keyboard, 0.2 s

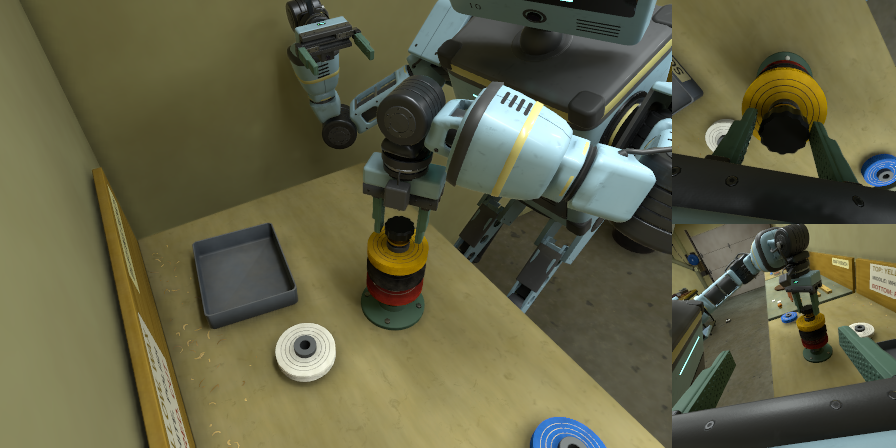R 2 348 853, 39 15 -91, -92 6 -39, 110. L 86 480 502, -1 100 0, 92 0 -39, 56. Camera 675, -2 68 73, 100 3 0

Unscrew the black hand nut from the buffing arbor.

L> e24
